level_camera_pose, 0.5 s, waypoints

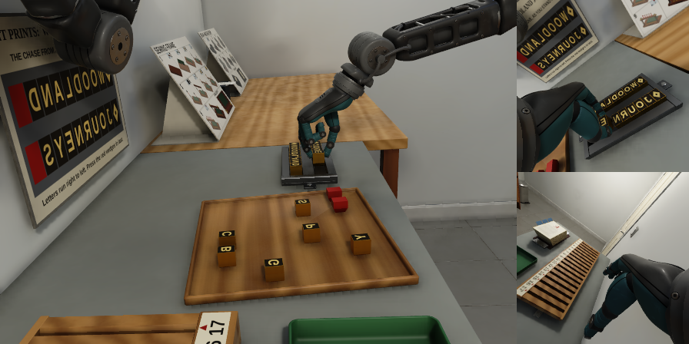R -266 -5 377, 0 100 0, -5 0 -100, 96, tips 15 -12 123, 21 106 124, 4 106 125, -13 107 122. L 104 289 868, 0 100 0, 100 0 -5, 9, tips 16 -30 124, 17 -63 125, 6 -45 63, -11 -43 56. Camera 1213, -3 35 94, 100 8 0
R434499344500600500495500400096t500500500i500500500m500500500r500500500 L526572467500600500600500495009t500500500i500500500m500500500r500500500

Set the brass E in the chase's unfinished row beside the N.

L526575468501600501600499497000t502477492i503523491m500501501
